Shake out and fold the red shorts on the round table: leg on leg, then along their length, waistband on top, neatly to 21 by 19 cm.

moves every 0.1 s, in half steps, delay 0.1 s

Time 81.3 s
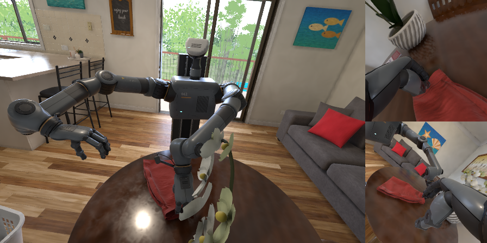C527 R432595365535594501594465503071t516503623i528591624m506591624r483591621e414553443 L509636349498600509476491597000t517454620i524443625m506444624r487450621e566557427

L497470510496500499500
L497472510496500499500
L499482507
hold
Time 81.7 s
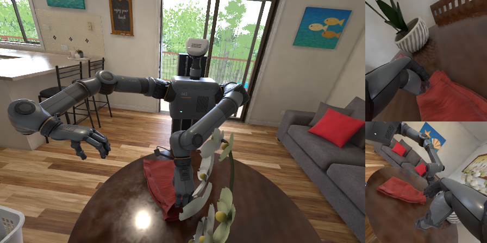C527 R432595365535594501594465503071t516503623i528591624m506591624r483591621e414553443 L508629351499600505476495597000t517454620i524443625m506445624r487450621e567550428

hold
hold
hold
hold
L502510494
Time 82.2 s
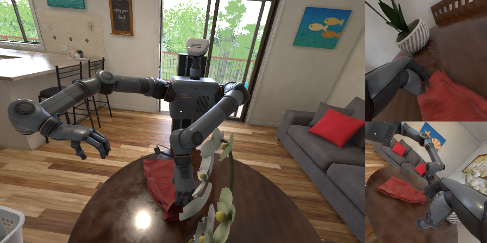C527 R432595365535594501594465503071t516503623i528591624m506591624r483591621e414553443 L508629351499600505476495597000t517454620i524443625m506445624r487450621e567550428

L504520485
L505528478
L506528474497500500500
L506528477496500499500
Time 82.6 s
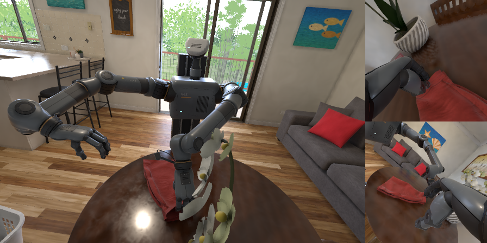C527 R432595365535594501594465503071t516503623i528591624m506591624r483591621e414553443 L509634348499600505476495597000t517454620i524443625m506445624r487450621e566554428

L505522481496500499500
L502512488t503485493i499515494m500506497r500498500
L502500494497500500500t501499500i500505498m500501499r499494500
L501496498t500512503i500497500m500495501r499493500
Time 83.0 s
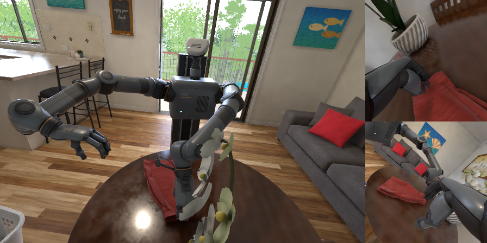C527 R432595365535594501594465503071t516503623i528591624m506591624r483591621e414553443 L510637344499600503476497597000t517454621i524443625m506445624r487449621e564559427

Li500498500m500496500r499493500
L502496501t500518503i501493500m500491500r499491500
L502496501t500507501i500497500m500497500r500496500
L500496500t500508500i501493500m500494500r499493500
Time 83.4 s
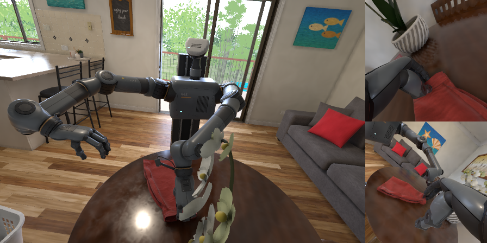C527 R432595365535594501594465503071t516503623i528591624m506591624r483591621e414553443 L510637344499600502476497597013t517468624i525439625m506438624r486439621e564559427

L499496502t500501500i500498500m500499500r500497500
L500496503t500506500i501493500m500493500r499492500
L500496503t500502500i500498500m500498500r500498500
Lt500507500i501493500m500493500r499493500
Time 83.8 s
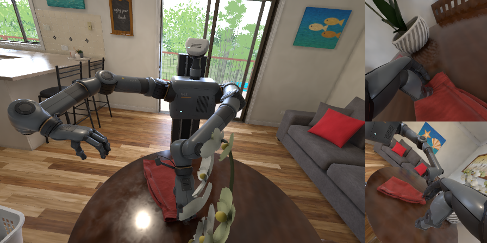C527 R432595365535594501594465503071t516503623i528591624m506591624r483591621e414553443 L510636344499600502476497597023t517473624i525433625m506433624r486433621e564558427

L499498504t500502500i500499500m500499500r500499500
Lt500507500i501494500m500493500r499493500
L500498503t500502500i500499500m500498500r500499500
L499500504t500507500i501493500m500493500r499493500
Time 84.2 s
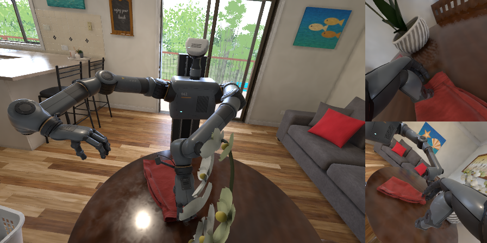C527 R432595365535594501594465503071t516503623i528591624m506591624r483591621e414553443 L510636345499600502476497597035t517479624i526428625m506427624r485427621e565557427

L499500504t500502500i500498500m500499500r500499500
L499500504t500507500i501493500m500494500r499493500
L499500504t500502500i500499500m500499500r500499500
L499502504t500507500i501494500m500493500r499493500
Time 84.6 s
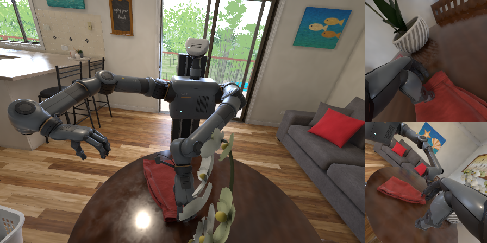C527 R432595365535594501594465503071t516503623i528591624m506591624r483591621e414553443 L510636346499600502476498597043t517483624i526423625m506423625r485423621e565557427

L499502504t500501500i500499500m500498500r500499500
L499502504t500506500i501493500m500493500r499493500
L500500506t500501500i500498500m500499500r500499500
L500502506t500507500i501493500m500494500r499493500
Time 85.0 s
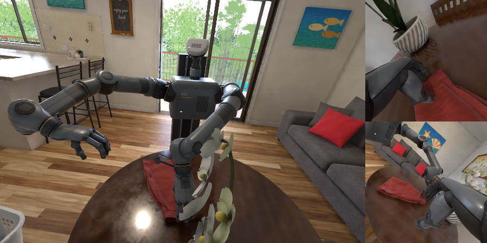C527 R432595365535594501594465503071t516503623i528591624m506591624r483591621e414553443 L509636347499600502476497597053t516487624i527419625m506418625r484418621e565556428

L499504504t500508500i501493500m500493500r499493500
L499510504
L500516503
L500518500
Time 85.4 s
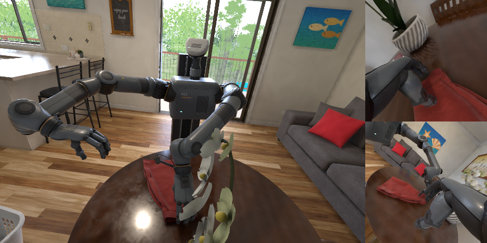C527 R432595365535594501594465503071t516503623i528591624m506591624r483591621e414553443 L509638348499600502476497597068t516495624i527411625m506411625r484411621e565557427

L500516500
L500512500
L500508500
hold
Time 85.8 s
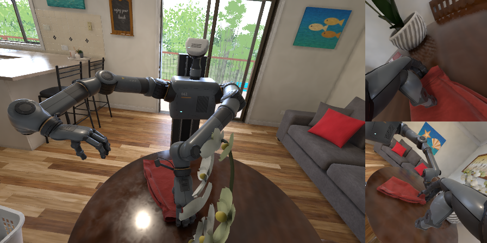C527 R432595365535594501594465503071t516503623i528591624m506591624r483591621e414553443 L509641348499600503476497597069t516496624i527411625m506411625r484411621e564559427

hold
L500504503t501498500i500502500m500502500r500502500
L500506503t501494500i500503500r501506500
L499506504t501483500i499509500m500505500
Lt501479499i499511500m500507500r500505500
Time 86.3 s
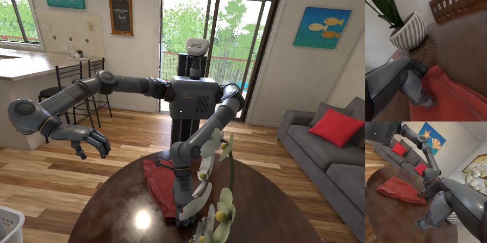C527 R432595365535594501594465503071t516503623i528591624m506591624r483591621e414553443 L509641348499600503476497597066t517495624i527413625m506412624r484414621e564559427

L500506503t502470496i499516499m500510499r500504500
L502506501t503466492i499518497m500513498r501506500
L502506501t502475493i499515497m500512498r501510500
Lt501488497m500509499r501510500
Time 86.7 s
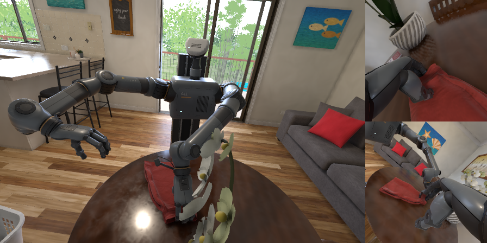C527 R432595365535594501594465503071t516503623i528591624m506591624r483591621e414553443 L509641349499600503476497597029t517470621i526428624m506422624r484419621e564558427

L499502502t500503501i500501500m500503500r500505500
L499502504t499512504i500496501m500499501r500501500
L499502504t499520505i501491502m500495502r500496500
L499502504t499518504i501494502m500497502r500499500
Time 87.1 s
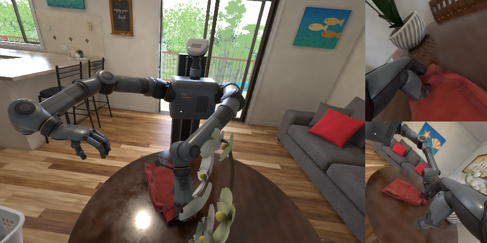C527 R432595365535594501594465503071t516503623i528591624m506591624r483591621e414553443 L509641349499600502476498597020t518466621i526431624m506428623r485427621e565558427

L498504506t499517503i500496501r500499500
L498508506t499511501i500502500m500502500r500503500
L498508506
L499508507t500501500i500504499m500504499r500503500
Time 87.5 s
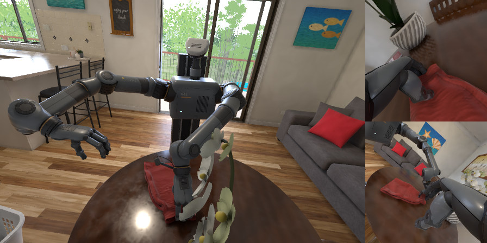C527 R432595365535594501594465503071t516503623i528591624m506591624r483591621e414553443 L509641350499600502476498597037t516480624i526426625m506426625r485426621e565557427

L499508507t501493499m500502499r500505500
L498508506t502481496i499509498m500505498
L499508504t503470492i499514497m500507498
L500508503t504469489i499516496m500508498r500502500
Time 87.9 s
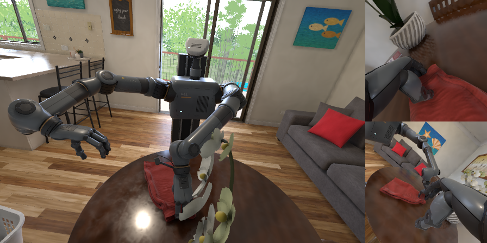C527 R432595365535594501594465503071t516503623i528591624m506591624r483591621e414553443 L508641351499600503476497597023t517471622i525433624m506430624r485431621e565557427

L500506503t503477491i499513496m500508498r500504500
L500502503t502484493i499512496m500508498r500505500
L499502504i499513496r500505500
L499504504t502484493i499514496m500507498r500504500
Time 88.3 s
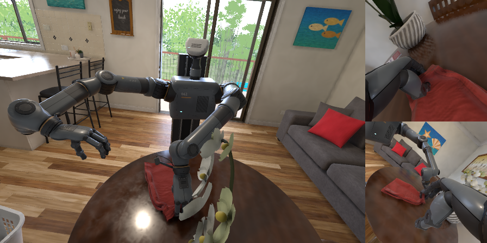C527 R432595365535594501594465503071t516503623i528591624m506591624r483591621e414553443 L508641351499600502476498597005t518457619i525437623m506435623r486434621e565556427

L499504504t502483492i499515495m500508498r500503500
L499504504i499516495r500503500
L500504506t502482492m500508498
L500504506m500508498r500502500
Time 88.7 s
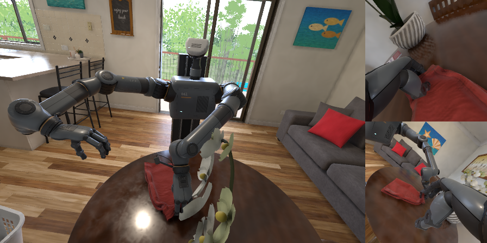C527 R432595365535594501594465503071t516503623i528591624m506591624r483591621e414553443 L508641352499600502476498597004t518457619i525437624m506437623r486439621e565556428

L499504504t503481491i499517494m500509497r500502500
L499506504t503481491r500502500
L498506506i499518494r500502500
Lt503480491
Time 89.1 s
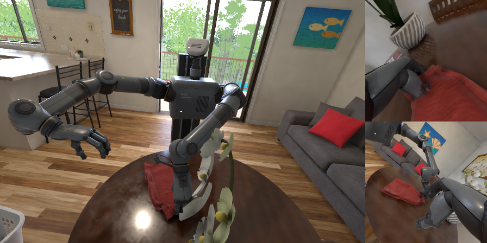C527 R432595365535594501594465503071t516503623i528591624m506591624r483591621e414553443 L508641352499600502476498597003t518457619i525437624m506438624r486441621e565555428

L499506504m500509497
Li498518493r500501500
Lt503479490i498519493m500510497r500502500
hold
Lm500510496
Li498520493m500510496
Lr500501499
hold
L500506503t503478489m500510496
L500496503500500500500r500501500
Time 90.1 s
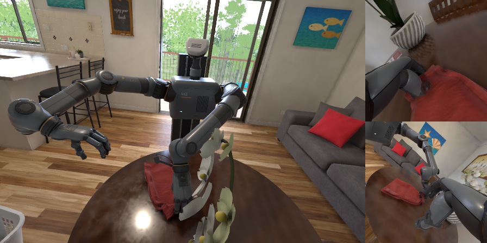C527 R432595365535594501594465503071t516503623i528591624m506591624r483591621e414553443 L508641353499600502476498597003t518457620i525437625m506438624r487443621e565555428

L500484503498500499500i498520492
L500474503496500499500m500510496
L499468507494500498500
L499464510494500498500
